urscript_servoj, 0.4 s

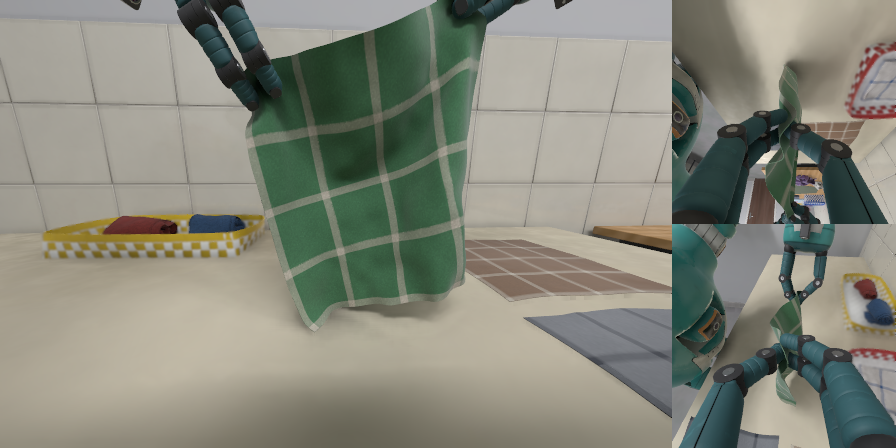R joints 130 97 -84 115 160 -64 26, 402 -124 1074, -16 82 -55, 98 20 1, 0, tips 0 -5 145, 12 4 146, -12 4 146. L joints 149 73 -95 118 -47 65 60, 403 51 1011, -7 -41 -91, 99 -14 -1, 0, tips 0 4 146, 12 -4 147, -12 -4 147. Torso joints 360. Base. Head -3 12. Camera 185 -5 935, 98 -5 -21, -5 -100 0
servoj([2.2774, 1.6932, -1.4574, 2.0091, 2.7931, -1.1162, 0.4483]) # right
rq_move(255) # right
set_thumb([0.000, -0.005, 0.145]) # right
set_index([0.012, 0.004, 0.146]) # right
set_middle([-0.012, 0.004, 0.146]) # right
servoj([2.6002, 1.2803, -1.6589, 2.0524, -0.8267, 1.1281, 1.0503]) # left
rq_move(255) # left
set_thumb([0.000, 0.004, 0.146]) # left
set_index([0.012, -0.004, 0.147]) # left
set_middle([-0.012, -0.004, 0.147]) # left
set_torso([0.360])
set_base([0.000, 0.000, 0.0000])
set_head([-0.0505, 0.2103])

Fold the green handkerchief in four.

servoj([2.2277, 1.8273, -1.4732, 2.1548, 2.8151, -0.9467, 0.4536]) # right
set_thumb([0.000, 0.007, 0.139]) # right
set_index([0.012, -0.005, 0.142]) # right
set_middle([-0.012, -0.005, 0.142]) # right
servoj([2.6659, 1.2024, -1.6272, 1.9971, -0.8541, 1.2973, 1.1608]) # left
set_thumb([0.000, -0.010, 0.139]) # left
set_index([0.012, 0.008, 0.142]) # left
set_middle([-0.012, 0.007, 0.142]) # left
